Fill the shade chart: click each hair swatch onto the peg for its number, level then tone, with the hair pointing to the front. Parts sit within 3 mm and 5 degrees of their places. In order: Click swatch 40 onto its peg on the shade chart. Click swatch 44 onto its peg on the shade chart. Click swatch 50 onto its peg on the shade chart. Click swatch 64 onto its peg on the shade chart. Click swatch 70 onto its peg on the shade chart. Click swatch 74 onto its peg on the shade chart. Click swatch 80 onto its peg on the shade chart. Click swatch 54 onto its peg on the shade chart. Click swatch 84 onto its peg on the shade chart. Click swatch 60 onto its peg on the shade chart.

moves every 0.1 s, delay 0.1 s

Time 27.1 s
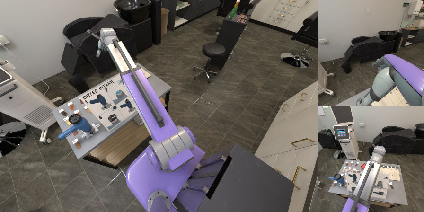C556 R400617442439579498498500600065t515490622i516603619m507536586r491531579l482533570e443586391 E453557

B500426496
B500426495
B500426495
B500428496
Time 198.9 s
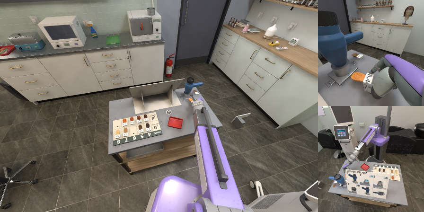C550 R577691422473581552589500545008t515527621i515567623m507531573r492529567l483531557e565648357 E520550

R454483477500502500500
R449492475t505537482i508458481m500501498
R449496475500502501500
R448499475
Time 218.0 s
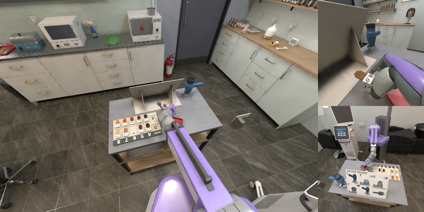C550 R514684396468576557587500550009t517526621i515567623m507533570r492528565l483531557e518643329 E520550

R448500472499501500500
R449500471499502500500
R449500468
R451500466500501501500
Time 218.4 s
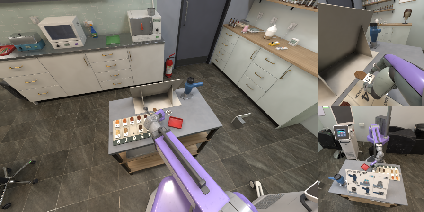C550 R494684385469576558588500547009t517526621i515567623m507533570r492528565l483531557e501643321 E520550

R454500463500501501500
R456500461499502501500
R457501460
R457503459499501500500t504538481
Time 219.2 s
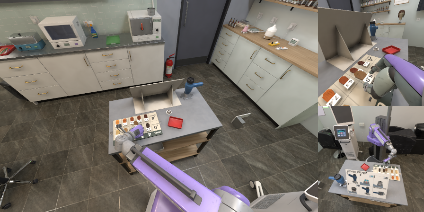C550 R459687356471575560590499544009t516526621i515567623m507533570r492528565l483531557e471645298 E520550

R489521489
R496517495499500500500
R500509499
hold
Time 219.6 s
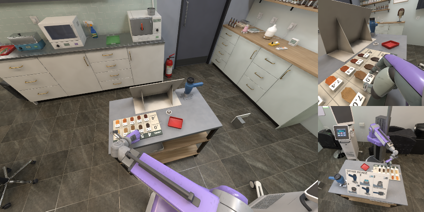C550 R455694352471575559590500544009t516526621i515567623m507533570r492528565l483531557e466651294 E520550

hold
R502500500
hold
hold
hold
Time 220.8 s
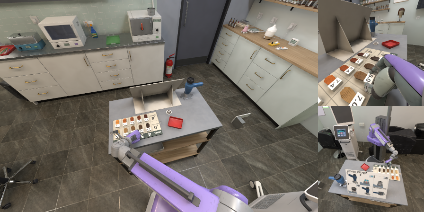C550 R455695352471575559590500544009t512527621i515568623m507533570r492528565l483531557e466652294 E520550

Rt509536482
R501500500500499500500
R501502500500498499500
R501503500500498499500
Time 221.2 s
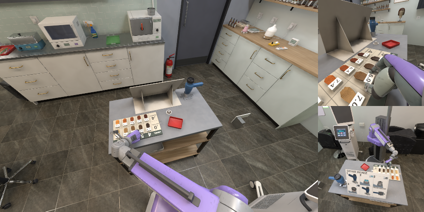C550 R455695352471576559590500545008t513527621i516568623m507533570r492528565l483531557e466652294 E520550

R501503500
R501503500
R501504500
R501504500
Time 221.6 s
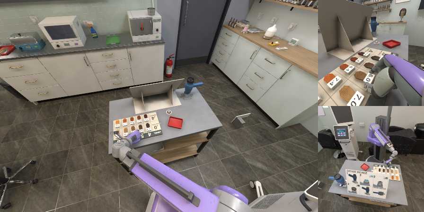C550 R455697352471576558589499546008t515528621i516569623m507533570r492528565l483531557e466653294 E520550

hold
hold
Rt502535483i508455480
R500502501
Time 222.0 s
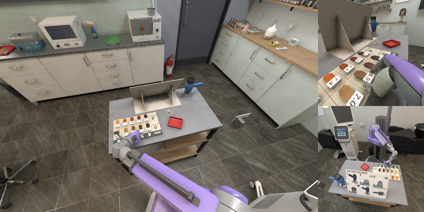C550 R455697352470576558589499546008t518528620i515569623m507533570r492528565l483531557e466653294 E520550

hold
R500499501
R500496501
R499496500501499498500
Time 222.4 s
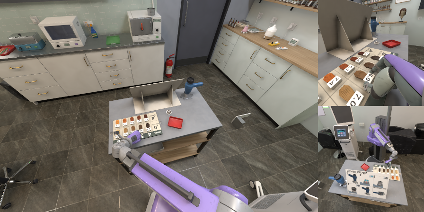C550 R455697352470576558589499546008t516528620i515569623m507533570r492528565l483531557e466653294 E520550

R499497498502499496500
R500499498
R500500499
R501502500
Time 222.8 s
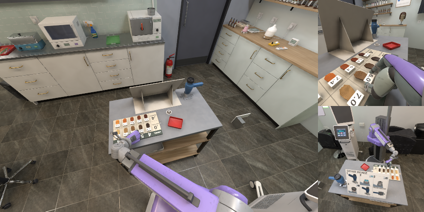C550 R454696351473576559588495547008t514528620i515569623m507533570r492528565l483531557e465653293 E520550

R501503500
R501504500
R501504500
hold
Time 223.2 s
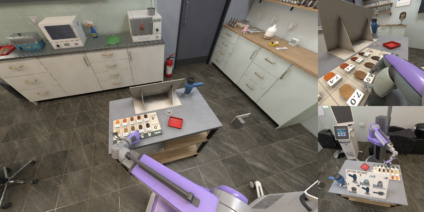C550 R454698352473576559588495547008t514528620i515569623m507533570r492528565l483531557e465654293 E520550

hold
R501503499
R501506500
R500508500
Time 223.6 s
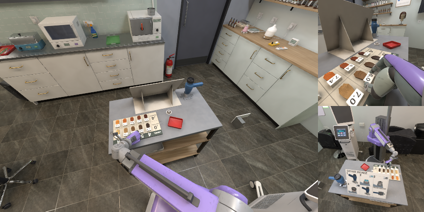C550 R454698352473576559588495547008t516528621i515569623m507533570r492528565l483531557e465655293 E520550

R500509500
R500509500
R500509501t503535482
R500509502
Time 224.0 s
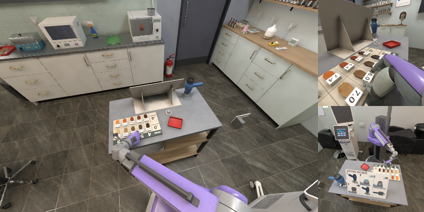C550 R454699352472575560588495547008t519529620i516569623m507533570r492528565l483531557e465656294 E520550

R500508502
R500504502
R500500502
R500497502499500500500
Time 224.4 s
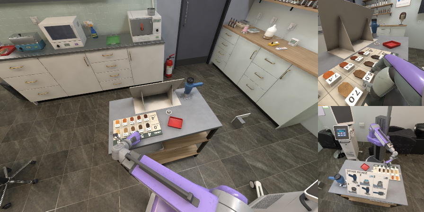C550 R454699351473575560588495547008t519529620i516569623m507533570r492528565l483531557e465656293 E520550

R500495501
R501495501
hold
hold
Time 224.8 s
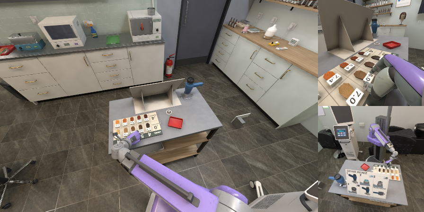C550 R454698351473576559588495547008t516528620i515569623m507533570r492528565l483531557e465655293 E520550

R501499500
Rt505536482i508456481
hold
hold
R501499500
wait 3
Rt505535483i508458483
Rt502518494i503479495r500500499
Rt499500500i501500500r500500501l501500500
Rt500499500i500501500r499500500l499500500
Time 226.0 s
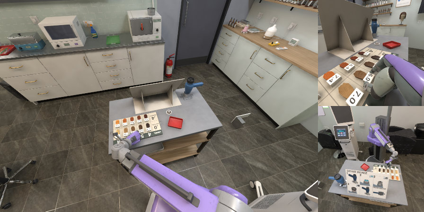C550 R454698351473576559588495547008t517528621i515569623m507533570r492528565l483531557e465655293 E520550

Rr500500499l499500500
Ri500500499r500500499l500500501
Rt500499500i500501500l501500500
Rt501497499i501503500
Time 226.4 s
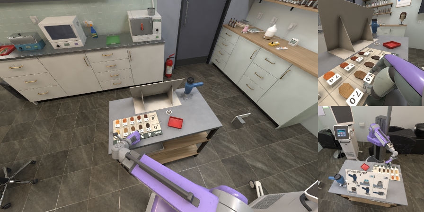C550 R454698351473576559588495547012t516526621i515572623m507533570r492528565l482531556e465655293 E520550

hold
Rt500498500i500501500m500500502r500500501l500500502
Rt499499501i499499500m500501508r500500503
Rm500501511r500502509l500501507
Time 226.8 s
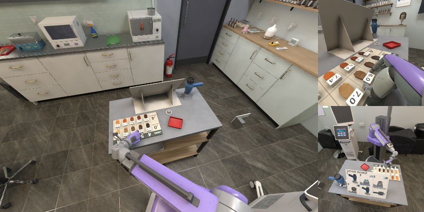C550 R454698351473576559588495547016t517523620i516574623m507533570r492528565l483531556e465655293 E520550

Rt499500501m500501507l500501510
Rt499500501i500499500r499502508l500501510
R501497500m500501503l499501507
R501488500
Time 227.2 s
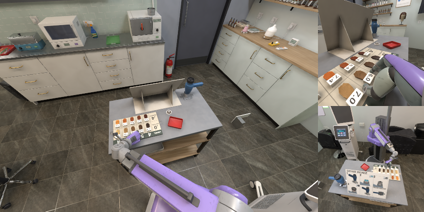C550 R454698351473576559588495547016t516522621i515573623m507533579r492530575l483531566e465655293 E520550

R500476500m499501503
R500463500m499501503r500501500
R501454500t500498500i500502500m500501503l501500502
R501451500t500494500i500506500m500501503
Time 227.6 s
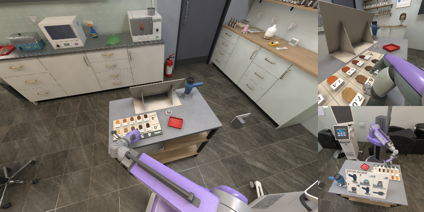C550 R454690351473576559588495547017t515522622i515573623m506534583r491531578l482532569e465648293 E520550

R501452501t500491500i500509500m500501503
R501459501t500491500i500508500m500501502
R501468500r500499500
R501477500
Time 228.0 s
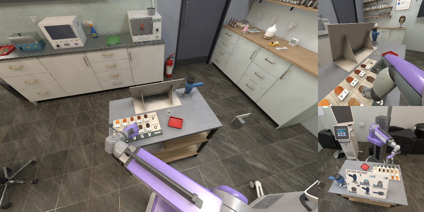C550 R454672351473576559588495547029t515514622i515581623m506536586r491532578l482532570e466633293 E520550

R501485500
R501492500r500500499l500501500
R501497500500500500500
hold
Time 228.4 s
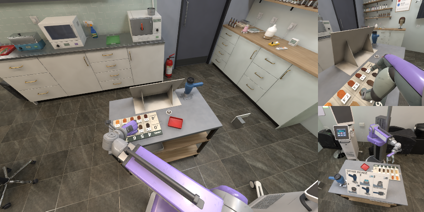C550 R454665351473576559588495547033t515512622i515583623m507536587r491531579l482532570e466628293 E520550

hold
hold
hold
hold
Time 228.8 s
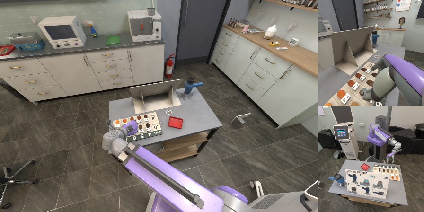C550 R454665351473576559588495547033t515512622i515583623m507536587r491532578l482532570e466628293 E520550

hold
hold
hold
hold
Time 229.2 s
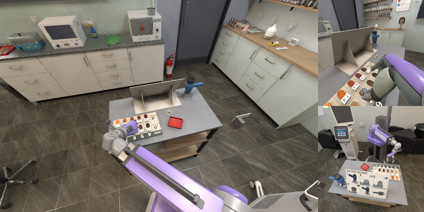C550 R454665351473576559588495547033t515512622i515583623m507536587r491532578l482532570e466628293 E520550

done
